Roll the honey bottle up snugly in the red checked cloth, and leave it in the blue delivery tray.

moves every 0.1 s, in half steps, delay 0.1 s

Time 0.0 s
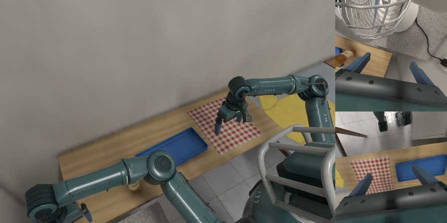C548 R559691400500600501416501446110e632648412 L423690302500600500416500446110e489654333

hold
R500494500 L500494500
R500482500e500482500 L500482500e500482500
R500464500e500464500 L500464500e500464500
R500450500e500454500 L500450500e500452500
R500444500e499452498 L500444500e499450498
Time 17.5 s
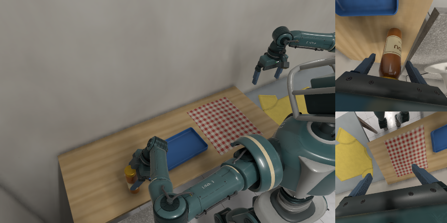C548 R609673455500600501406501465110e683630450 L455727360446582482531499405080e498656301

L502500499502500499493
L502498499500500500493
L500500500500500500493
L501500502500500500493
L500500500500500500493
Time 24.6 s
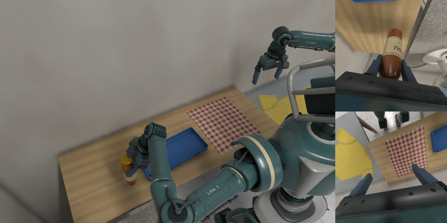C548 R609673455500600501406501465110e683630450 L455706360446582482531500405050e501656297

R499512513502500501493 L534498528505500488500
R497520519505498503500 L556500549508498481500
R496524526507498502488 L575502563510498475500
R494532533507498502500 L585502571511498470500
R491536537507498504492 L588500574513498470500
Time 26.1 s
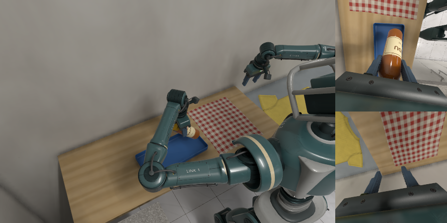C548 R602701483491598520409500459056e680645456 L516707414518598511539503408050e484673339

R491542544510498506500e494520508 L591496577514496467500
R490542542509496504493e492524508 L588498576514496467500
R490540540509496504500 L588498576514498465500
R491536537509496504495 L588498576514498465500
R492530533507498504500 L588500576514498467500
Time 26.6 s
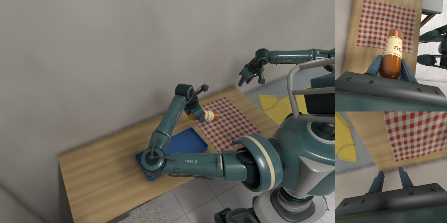C548 R599711494487595527410500456036e678650458 L539707434545587522542502409050e486680355

R495526526505498503500 L588502576514496467500
R497518519505498503500 L588506576514496467500
R497512513 L584506577514496467500
R500506506 L581504574514498467500
R499502502 L574502567515498469500
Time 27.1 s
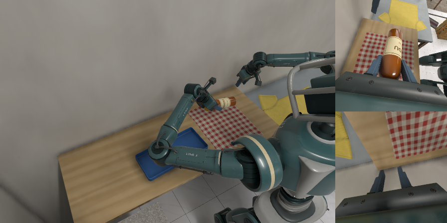C548 R598716499485594530411500455036e677653459 L561709454566568532544500410050e492690371

L557502551512498476500
L538500535508498483500
L520500520
hold
hold
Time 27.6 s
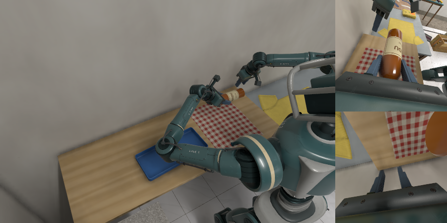C548 R598716499484594530411500455036e677653459 L570710463573558536545499411050e497696377

hold
hold
L498516499501500498500
L498538499
L495568497501498498500
L493588498
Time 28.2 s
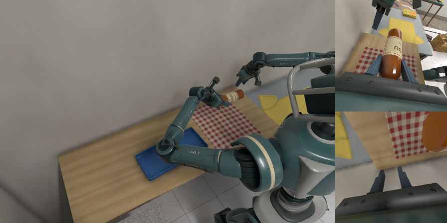C548 R598716499484594530411500455036e677653459 L570715462573557537545500411050e498699375

L491604496
L493604496500498500500
L493594496500496500500
L495580495
L496554499
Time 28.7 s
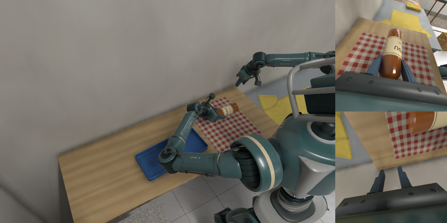C548 R598716499484594530411500455036e677653459 L567742462572558539547500412050e501709370

L500534500
L500516500
hold
hold
L499504498
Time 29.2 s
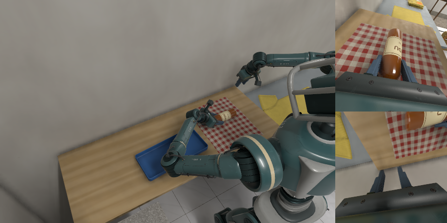C548 R598716499484594530411500455036e677653459 L567748461572557539547500412050e502711370

L500512500500500500518
hold
L499510498
hold
L499498498
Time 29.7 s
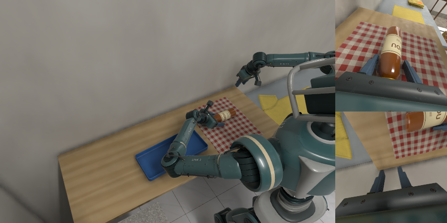C548 R598716499484594530411500455036e677653459 L567750461572557539547500412068e503712369

L500482500
L500462500500500500505
L496442501501504504500
L490434503502508508500
L486448508506516515500
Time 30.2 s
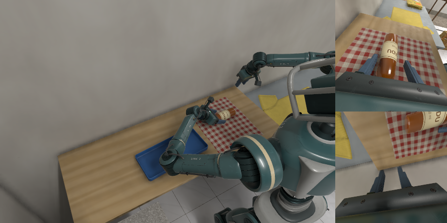C548 R598716499484594530411500455036e677653459 L566739462572559537545502411073e500707371

L480470509508522523500
L476486510509524527500
L474492511509526527500
L474494511507526527500
L473494513507526527500
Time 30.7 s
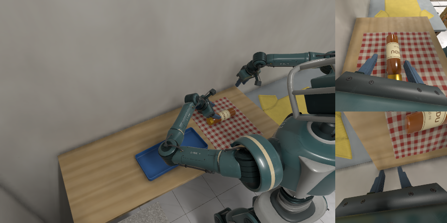C548 R598716499484594530411500455036e677653459 L560734464564572527523516404073e500700378

L473494513509524527500
L472494512509526527500
R498504501 L474496511509526527500
R497508503 L474496513509526527497
R493512504 L473498513509524527500
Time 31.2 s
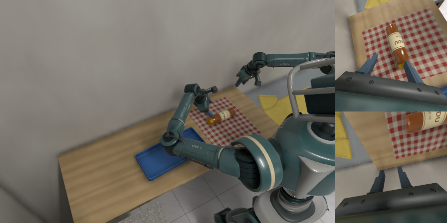C548 R598716499484594530411500455036e677654459 L553733467551584519495525403070e502694385

R489514505 L474500513510526528500
R487518506 L474502511509524527500
R486522508 L474504511507524527494
R484526508 L474506513507524527500
R482528509 L475508515509526527495
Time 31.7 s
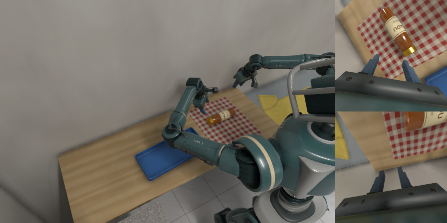C548 R594721501485594530411500455036e672657460 L546733470533593516467527410064e504689391

R480530509502500499500 L474510513509526527500
R478532510 L474510513509526527495
R478534510 L476510512509526527500
R478532510 L476512512509524527495
R480530509 L476510512509524527500
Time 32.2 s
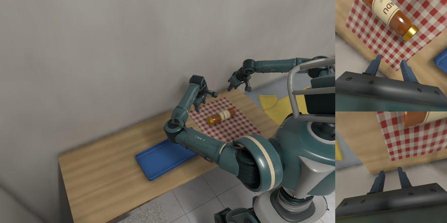C548 R589730504485594531411500455036e665662461 L540736474514597518441523422049e505686394

R482528509 L476510512509526527494
R484524508 L476512512509526527500
R486520508 L477510514509526527495
R487518507 L477510514509524527500
R489516505 L477510514509524527496
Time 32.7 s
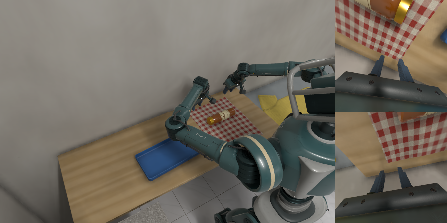C548 R584736506485594531411500455036e660666460 L533739477495597524421511440038e506685395

R493512504 L479510514509524525500
R494508502 L480508511508522523500
L487504507504514514500
hold
hold
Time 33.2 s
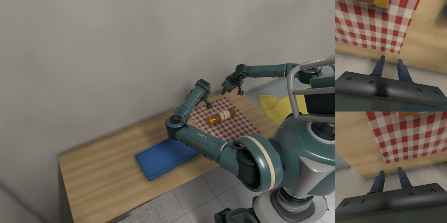C548 R583738506485594531411500455036e658667460 L529740479484594530412500453034e506684395

hold
R497512503 L497510503
R493524506 L493524506502500499500
R489540507 L490538511500502500500
R487544507 L489542513500504500500
R491542504 L492536510
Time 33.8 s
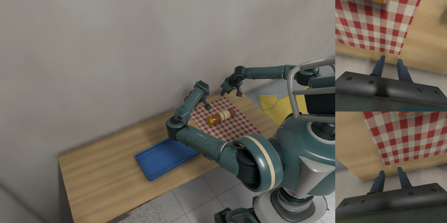C548 R582743507485594531411500455036e655672460 L528746481485594530411500454034e507687396

R495532503 L497528505
R498524501 L501522502
R500518500500500500490 L501518502500500500492
R500512500 L502514501
R498510499500500500490 L502514501500500500490
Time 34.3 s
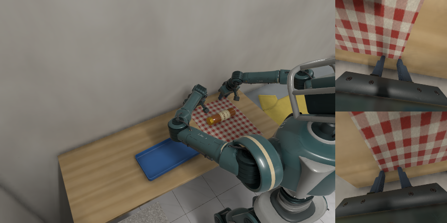C548 R580749508484594531411500455031e652675459 L527751482485594531411500455026e509688396

R496510499499500498490 L504514501
R493510498498500499490 L505514503498500501490
R491510496498500499492 L509514504
R493510496500500500492 L507514502498500499495
R493510496 L507514502498500499495
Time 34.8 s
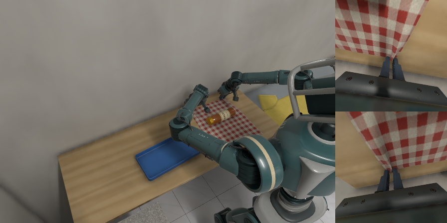C548 R579749507485594531411500455007e651675459 L529751483484594531411500455007e509689397

R493510496 L507514502
L507514502
R495510497
hold
hold
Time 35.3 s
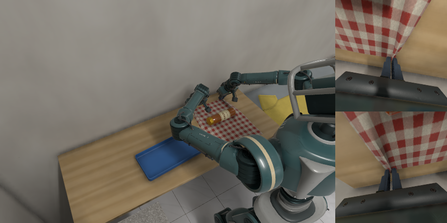C548 R578749506484594532411500455007e650675458 L530751484485594531411500455005e510689398

hold
hold
R503494495 L503496495
R508476490 L505478488
R513452480 L507452478
R519434464 L513434463
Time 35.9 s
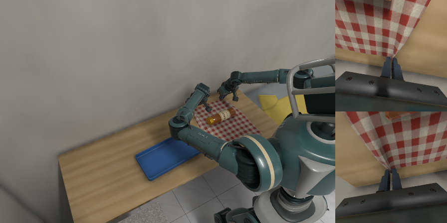C548 R579745504485594531411500455007e654672459 L531746481485594530411500455005e508687397

R530430449498500501500e552438507 L521430447
R537436435e555438504 L530436432
R540454423e560454501 L537452420
R542468415e555464498 L541466413
R543488412 L542486410
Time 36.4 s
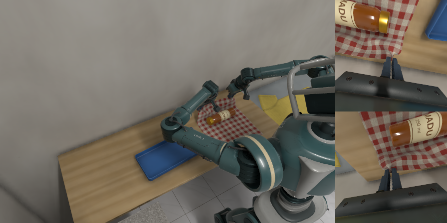C548 R588731487484594531411500455007e668658460 L539732464485594531411501455005e500681389

R543506418 L540504415
R534520433 L534520431
R524530450 L526530448
R516534465 L517536464
R512536474498500499500 L512534476
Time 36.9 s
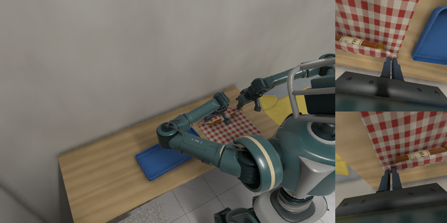C548 R596735471484594531411500455007e675658460 L547736448485594531411500455005e497684384

R509532485 L507532486
R504526493500500500515 L504526491500500500517
R501516496 L501516496
hold
L501500502
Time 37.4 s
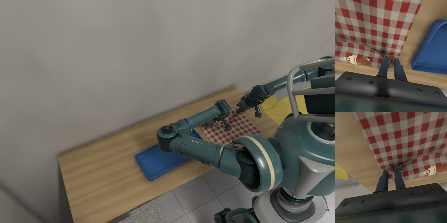C548 R597741469485594531411500455022e675661460 L548742446485594531411500455022e497686383

R501496502 L501496502
R503478503 L498480501
R505456505500500500506 L496462499500498500504
R516430514 L495448505499492498500
R530416527500500500518 L497446513499484496507
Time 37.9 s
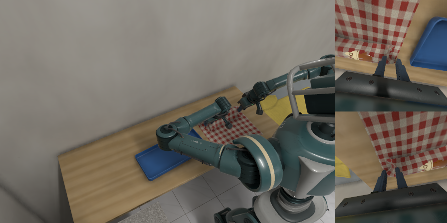C548 R599732470485594531411500455028e678657460 L547735446485594530412501453026e497683383

R547416545 L502464524497474495500
R558422557500500500517 L507486533496466493508
R564428562 L510498537496462491500
R559434559500500500509e556478477 L508502537497462490507
R547450544e539482482 L507502535497464490500
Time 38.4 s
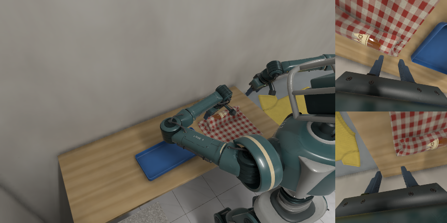C548 R613712484484594530411500455060e695649454 L549730454484596523429505429048e502682391

R531462531 L507502535498462492508
R517482516 L509502535496462493500
L510502537497462490506
L510502537497464490500
L509502533497464490504
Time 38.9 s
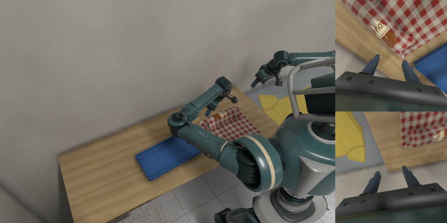C548 R617707488484594531411500455060e698648452 L551730463485598515458507410062e510684399

L509502533498462492500
L511504532498462492500
L510504530497464490500
L512506528497464490503
L512506528496462491500
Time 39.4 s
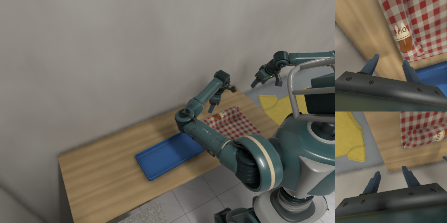C548 R617707488484594531411500455060e698648452 L554732471489599508491507401069e517685405

L513506527496464493500
L513506526498464492500
L513506526498462492500
L510506524497462490500
L511506526497464490500
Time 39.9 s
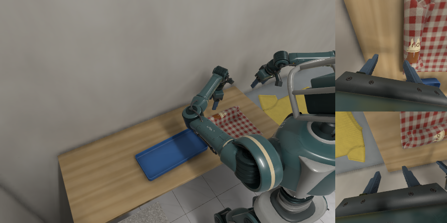C548 R617707488484594531411500455060e698648452 L557733478495600502525503403069e525685410

L512506524497466490500
L511506520498468492500
L507504513499480496500
hold
hold
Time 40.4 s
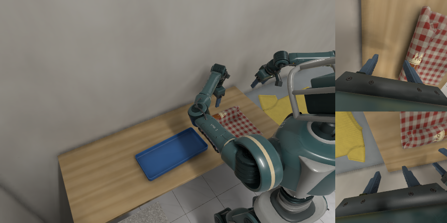C548 R617707488484594531411500455060e698648452 L559734482500600500545500411069e530685413

hold
L497516505
L496536507
L498556507
L501566502
L501560498
